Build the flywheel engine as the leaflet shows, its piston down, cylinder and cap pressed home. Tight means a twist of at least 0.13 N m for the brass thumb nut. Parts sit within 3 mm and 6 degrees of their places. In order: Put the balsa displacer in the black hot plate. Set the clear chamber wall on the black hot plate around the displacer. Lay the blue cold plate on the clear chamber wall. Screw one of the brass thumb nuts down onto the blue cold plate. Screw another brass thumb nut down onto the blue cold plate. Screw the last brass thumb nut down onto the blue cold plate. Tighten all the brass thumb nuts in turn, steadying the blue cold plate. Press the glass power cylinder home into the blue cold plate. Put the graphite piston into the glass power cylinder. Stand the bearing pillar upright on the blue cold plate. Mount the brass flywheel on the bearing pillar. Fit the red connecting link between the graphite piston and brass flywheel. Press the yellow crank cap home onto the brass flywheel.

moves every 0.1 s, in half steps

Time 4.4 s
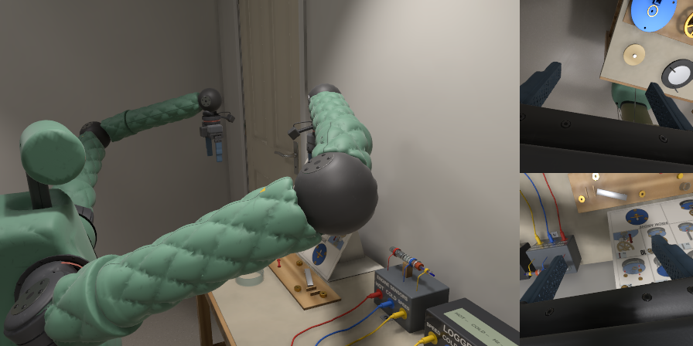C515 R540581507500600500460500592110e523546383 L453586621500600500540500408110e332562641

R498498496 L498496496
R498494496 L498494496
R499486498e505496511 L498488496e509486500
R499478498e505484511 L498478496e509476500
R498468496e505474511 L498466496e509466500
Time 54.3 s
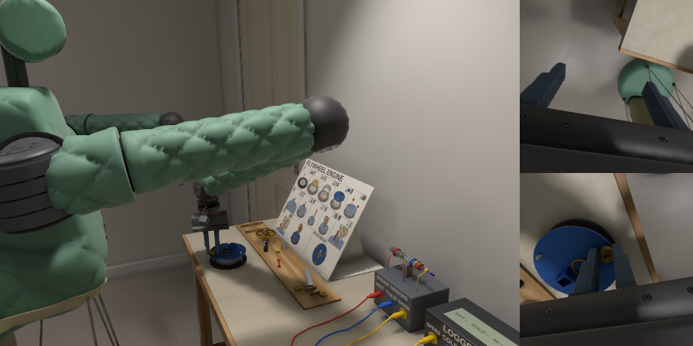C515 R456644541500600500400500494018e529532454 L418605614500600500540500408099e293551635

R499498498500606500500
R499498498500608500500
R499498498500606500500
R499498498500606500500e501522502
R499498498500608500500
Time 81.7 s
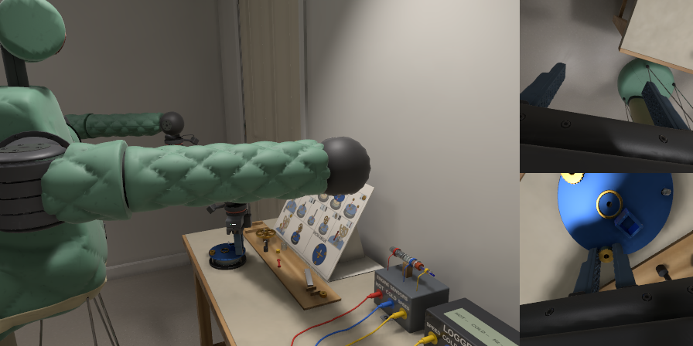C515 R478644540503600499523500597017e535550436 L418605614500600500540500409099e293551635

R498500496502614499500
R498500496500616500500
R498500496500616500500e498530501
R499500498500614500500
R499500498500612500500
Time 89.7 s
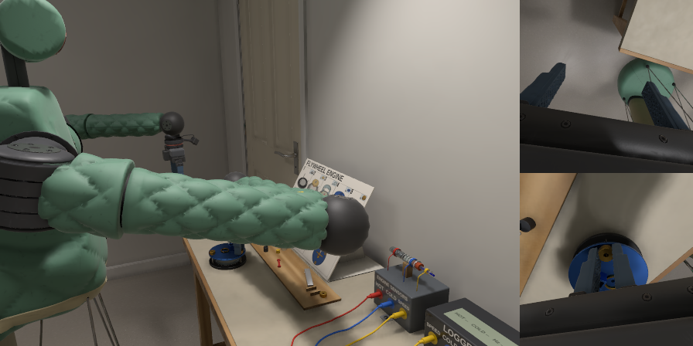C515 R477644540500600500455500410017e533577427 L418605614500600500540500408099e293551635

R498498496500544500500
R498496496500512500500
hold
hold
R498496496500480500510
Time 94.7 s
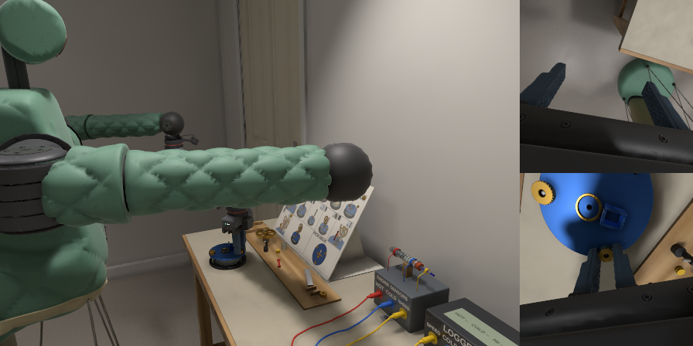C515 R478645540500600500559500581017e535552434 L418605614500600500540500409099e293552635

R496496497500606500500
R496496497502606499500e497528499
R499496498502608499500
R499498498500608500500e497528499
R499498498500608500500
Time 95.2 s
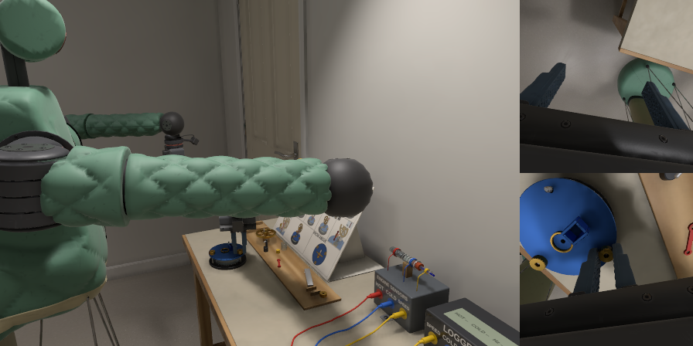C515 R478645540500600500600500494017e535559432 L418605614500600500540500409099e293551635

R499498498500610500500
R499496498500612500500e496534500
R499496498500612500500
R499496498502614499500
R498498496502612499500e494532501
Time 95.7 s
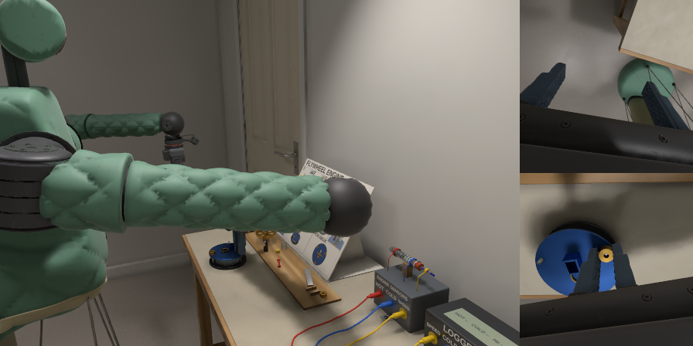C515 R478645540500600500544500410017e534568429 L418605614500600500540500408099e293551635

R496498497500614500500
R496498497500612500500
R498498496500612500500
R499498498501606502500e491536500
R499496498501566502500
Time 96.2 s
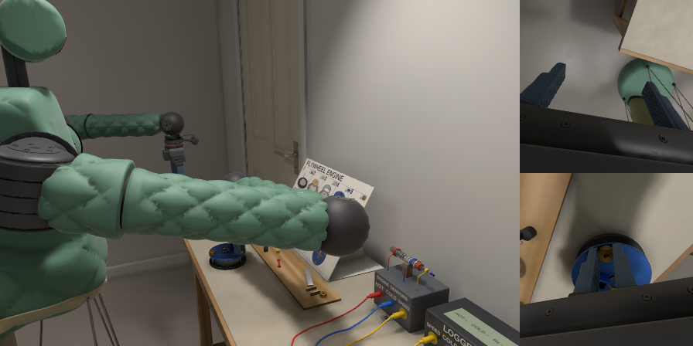C515 R478645540500600500449500414017e533577427 L418605614500600500540500408099e293551635

R499496498500522500500
hold
hold
R499496498500480500510
R498496496500456500508
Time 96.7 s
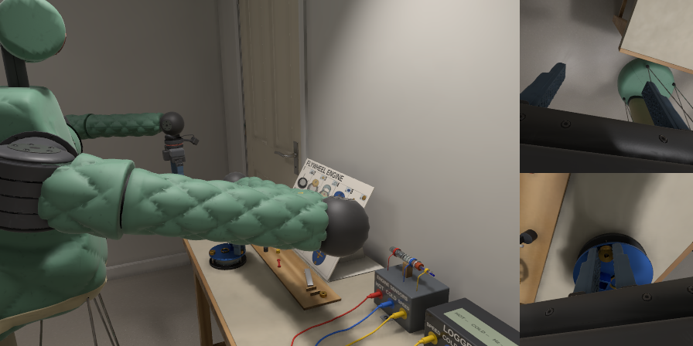C515 R478645540500600500454500411025e533577427 L418605614500600500540500409099e293551635

R499496498500426500500
R499498498500400500500
R499498498500390500500e505466515
R498498496500388500500
R499496498500386500500
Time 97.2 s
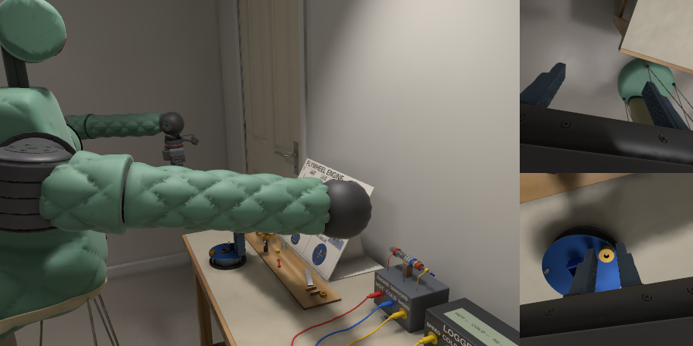C515 R478645540500600499545499411025e534569429 L418605614500600500540500409099e293552635

R499496498500386500500e502468514
R499496498501386502500
R498496496500386500500
R496498497500390500500e501476515
R499498498500390500500
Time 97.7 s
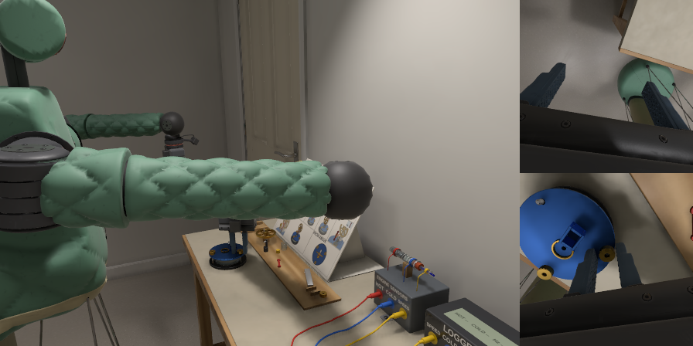C515 R477645540500600500600499495025e535560432 L418605614500600500540500408099e293551635

R500496500500392500500
R499496498500390500500e500476513
R498496496500392500500
R498496496500394500500
R498498496500392500500e499482512
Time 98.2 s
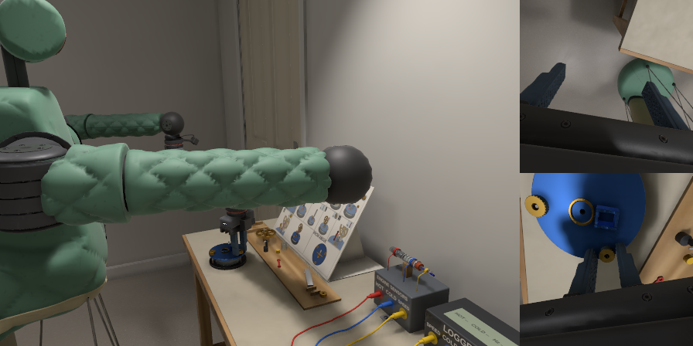C515 R477645540501600500556500583025e535554434 L418605614500600500540500409099e293551635

R499496498501392502500
R499498498500392500500
R499498498500394500500e498480514
R499496498500394500500
R499496498500392500500
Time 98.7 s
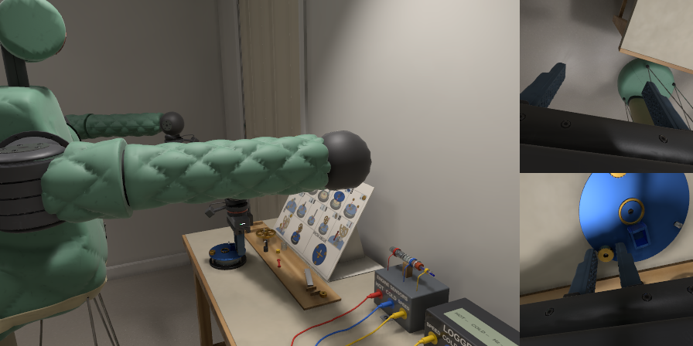C515 R478645540500600500460500592025e535547435 L418605614500600500540500408099e293551635

R498498496500392500500
R501498497500392500500e497482512
R499496498500394500500
R499496498500392500500
R499498498500394500500
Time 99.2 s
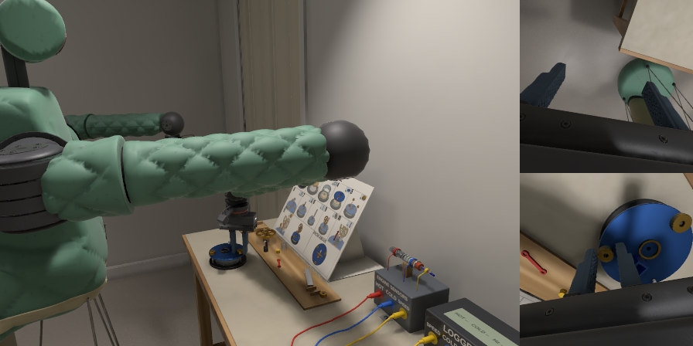C515 R478645540500600500401500514025e535542437 L418605614500600500540500408099e293551635

R499498498500398500500
R499496498502436499500
hold
hold
R498498496500500500500
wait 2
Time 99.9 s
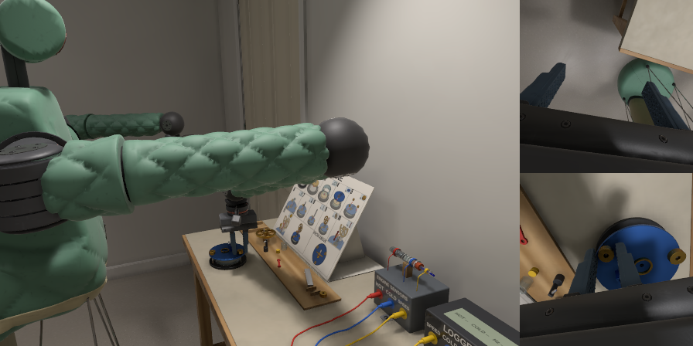C515 R478645540500600500403500476025e535541437 L418605614500600500540500408099e293551635

R499498498500520500475e499502507
R499498498500544500500
R499496498500572500500
R498498496500596500500
R498498496500604500500e499520503
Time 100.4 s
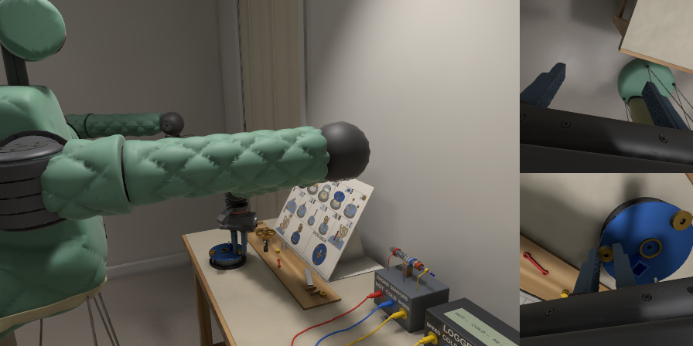C515 R478645540500600501407500536018e535543437 L418605614500600500540500409099e293551635

R498498496500606500500
R499498498500608500500
R497498499500606500500
R497498499500608500500e499524503
R497498499500606500500
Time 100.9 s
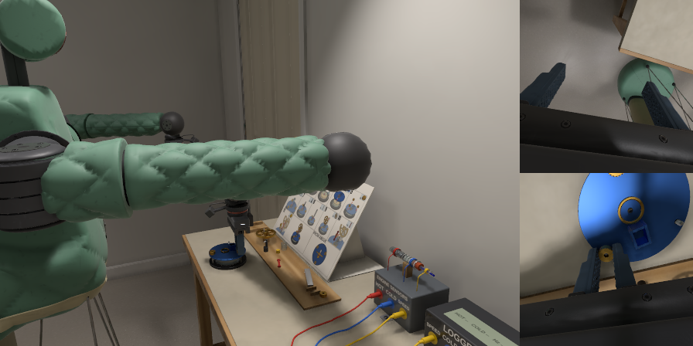C515 R478645540501600500481500598018e535548435 L418605614500600500540500408099e293551635

R497498499500606500500
R498498496500608500500e500522500
R498498496500606500500
R497498499500606500500
R497498499502608499500
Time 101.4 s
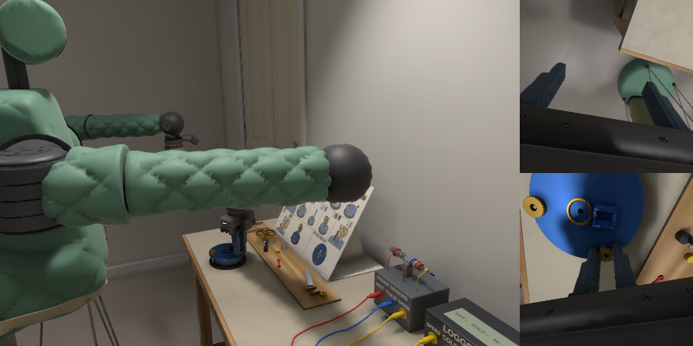C515 R478645540501600499573500569018e535553434 L418605614500600500540500409099e293552635

R497498499502608499500
R499498498502610499500
R499498498502610499500e498526496
R499498498502610499500
R499498498500612500500
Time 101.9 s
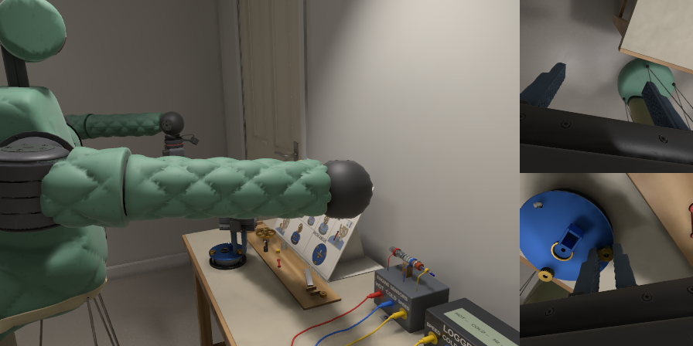C515 R478645540500600499596499472018e535560432 L418605614500600500540500409099e293551635

R499498498500612500500
R499498498502612499500e495536498
R498498496502612499500
R498498496500614500500e495534498
R499498498500612500500
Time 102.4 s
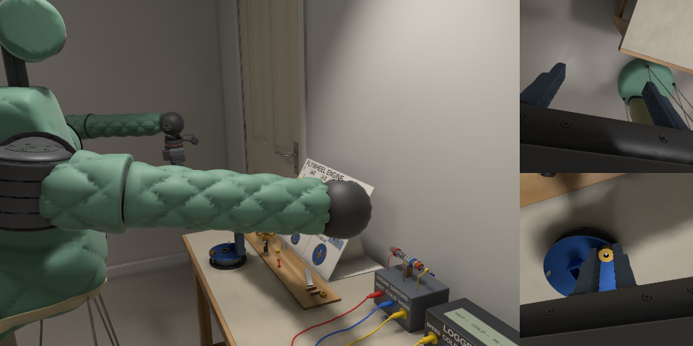C515 R478645540500600500522500403018e534569429 L418605614500600500540500409099e293551635

R499498498500610500500
R499498498501614502500e492540497
R498498496501600502500
R498498496500560500500
R498498496500522500500
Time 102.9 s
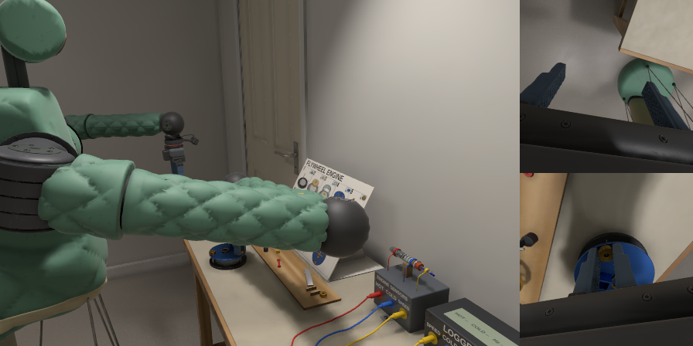C515 R478645540500600500446500416018e533577427 L418605614500600500540500409099e293552635

hold
hold
R499498498500498500510
R499498498500498500508
hold
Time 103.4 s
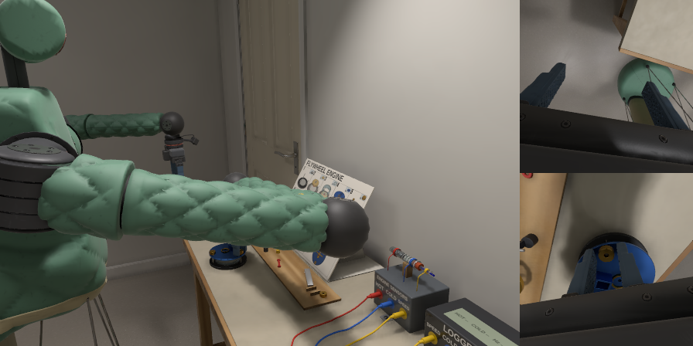C515 R478645540500600500446500416028e533577427 L418605614500600500540500409099e293552635

hold
hold
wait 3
R505476491500492500505
R512456483500480500500
R527464472502462499500
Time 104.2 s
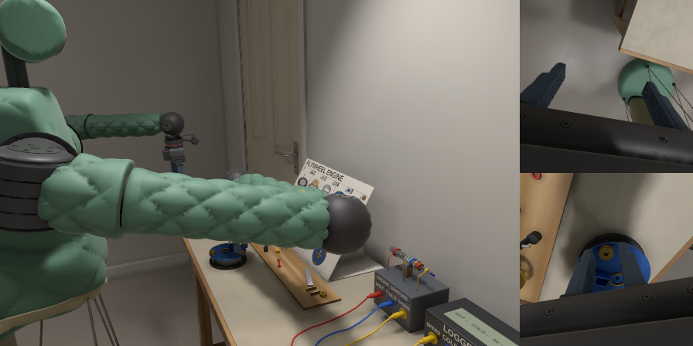C515 R479641539500600500451500413031e534574425 L418605614500600500540500408099e293551635

R535484461502446499500
R543494455500440500500e510472456
R541494456500440500500e509470458
R542494458500440500500
R542494458500440500500
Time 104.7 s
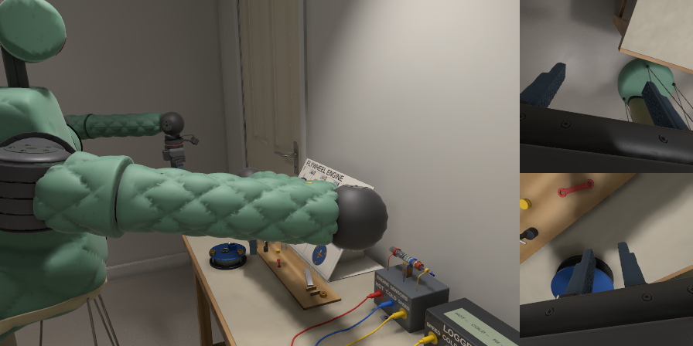C515 R490638528500600500503500400031e537567412 L418605614500600500540500409099e293552635

R541494456500440500500
R541496456500438500500
R541494456500438500500
R542494458500440500500e502476457
R539494460500446500500
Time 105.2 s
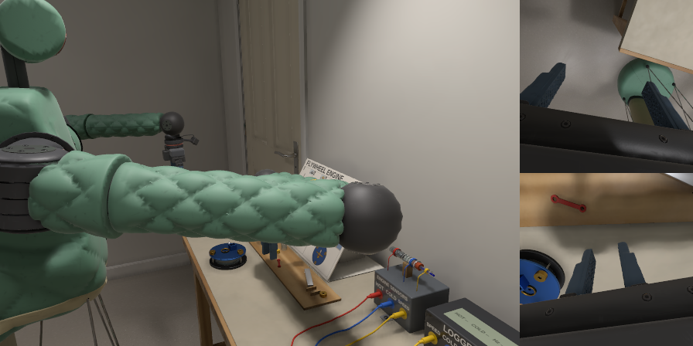C515 R502638517500600500557500418031e538561398 L418605614500600500540500409099e293552635

R534494464500450500500
R534494464502450499500
R536494463502450499500
R538496462499446498500
R539496460499442498500e497480470
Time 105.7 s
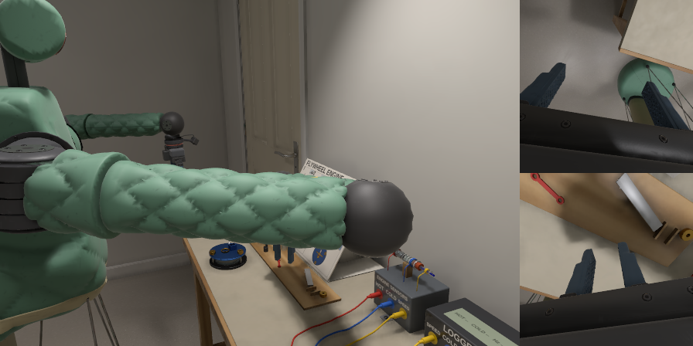C515 R512637508500600500589500454031e537557386 L418605614500600500540500409099e293551635

R539496457500442500500
R542494458500442500500
R542494458500440500500
R541494456500438500500
R541494456500440500500
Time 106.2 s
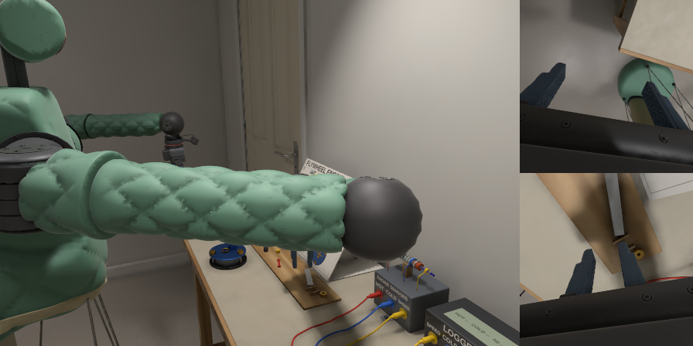C515 R524636497500600500600500509031e535552374 L418605614500600500540500409099e293551635

R541496456500440500500e493486470
R541500456500440500500
R539504460500444500500
R527522472500460500500
R513534485500480500500
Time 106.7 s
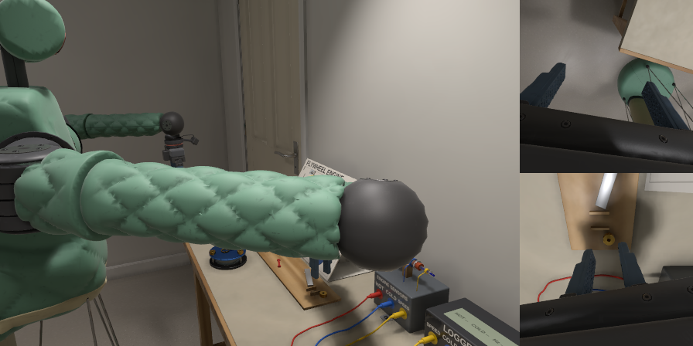C515 R534638487500600500583500556031e533551365 L418605614500600500540500409099e293551635

R504524494500492500500
hold
hold
hold
hold
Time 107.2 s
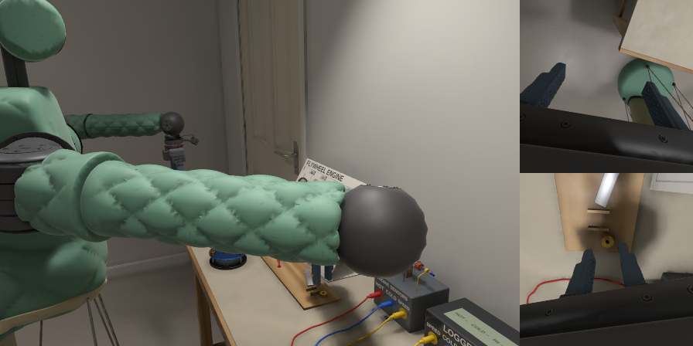C515 R535642486500600500581500559031e533552365 L418605614500600500540500409099e293551635

R500516496
R501534497
R501540497
R501534497
R498526496e503508512
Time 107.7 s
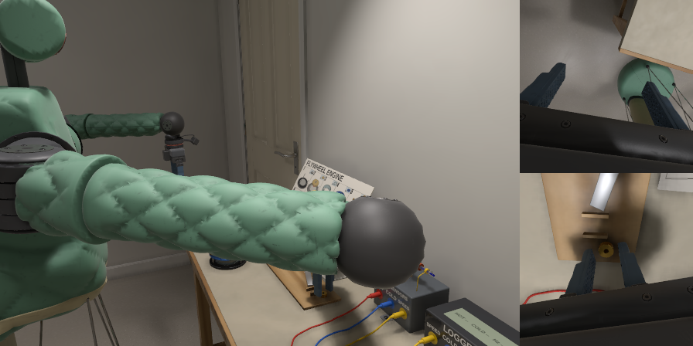C515 R536650486500600500581500559031e533556366 L418605614500600500540500409099e293551635

R496516497e503506512
R497506499
hold
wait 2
R499498498502500499469
hold
